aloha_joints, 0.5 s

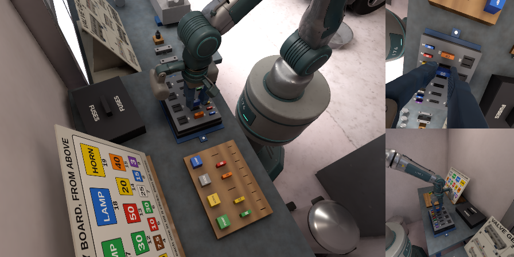R joints -12 10 116 0 54 94, 460 93 946, 0 0 -100, 99 14 0, 28. Torso joints 64. Camera 602 475 1524, -19 -45 -88, -96 26 7
[-0.211, 0.177, 2.018, 0.004, 0.945, 1.642, 0.31, 0.064]

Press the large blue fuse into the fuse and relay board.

[-0.210, 0.184, 2.025, 0.004, 0.931, 1.642, 0.19, 0.064]
